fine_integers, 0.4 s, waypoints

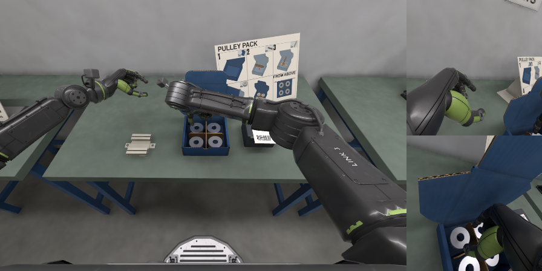R 567 25 94, 7 9 -99, 72 -69 -1, 24, tips 15 19 125, 15 73 126, 6 43 74, -10 40 66, -21 39 60. L 621 219 204, 27 -76 -59, -95 -12 -28, 26, tips 15 -18 124, 15 -75 125, 6 -43 74, -10 -40 66, -21 -39 59. Base. Head 0 52. Camera 100 3 580, 62 0 -79, 0 -100 0
56654,2461,9388,-28307,-12129,-1531,2418,1496,1887,12473,1479,7266,12567,621,4346,7445,-1009,4030,6604,-2129,3897,5973,62129,21858,20379,17603,-17834,11476,2587,1513,-1831,12403,1547,-7490,12526,612,-4345,7395,-979,-3981,6574,-2114,-3874,5926,0,0,0,-1,8999

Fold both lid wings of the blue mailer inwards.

55915,-2907,16243,-26306,-12453,-4816,2083,1503,2145,12455,1452,7187,12564,618,4356,7362,-950,4036,6562,-2104,3900,5979,62047,18465,21355,18819,-16052,11342,1224,1563,-2498,12354,1595,-6693,12435,610,-4365,7396,-985,-3982,6597,-2114,-3955,5858,40,-4,1,34,8993
